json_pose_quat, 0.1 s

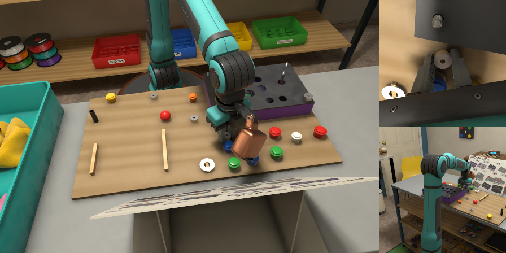R 686 -32 27, -1 0 -100, -9 100 0, 24. Camera 1074 -308 610, -61 25 -75, 45 89 -6
{"arm": {"position": [0.686, -0.032, 0.027], "rotation": [0.003, 0.044, -0.999, 0.000], "gripper": 0.024}}

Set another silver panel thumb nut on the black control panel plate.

{"arm": {"gripper": 0.011}}
